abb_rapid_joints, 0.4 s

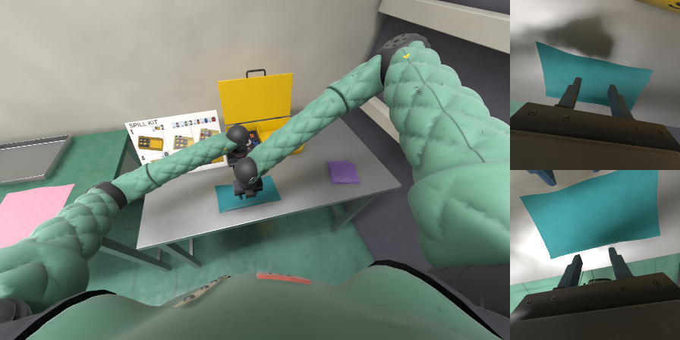R joints 96 22 -128 129 -118 61 -74, 504 -9 102, 12 2 -99, 14 -99 0, 49. L joints 49 28 -68 110 -117 102 80, 627 10 102, -12 -2 -99, 14 -99 0, 49. Torso joints 802. Base. Head -5 52. Camera 139 -7 753, 61 -6 -79, -9 -100 0
T_ROB_R: MoveAbsJ [95.8,22.4,-128.0,128.7,-118.0,61.0,-74.0], vmax, fine, tool0;
T_ROB_R: g_MoveTo 49.4;
T_ROB_L: MoveAbsJ [48.9,28.4,-67.7,109.8,-117.4,102.1,80.4], vmax, fine, tool0;
T_ROB_L: g_MoveTo 49.4;
Set_torso [801.5];
Set_base [0.0,0.0,0.0];
Set_head [-5.2,51.8];

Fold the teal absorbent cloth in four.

T_ROB_R: MoveAbsJ [95.2,22.2,-128.4,128.2,-118.6,60.7,-74.4], vmax, fine, tool0;
T_ROB_L: MoveAbsJ [48.5,28.3,-67.9,109.3,-117.9,101.5,80.4], vmax, fine, tool0;
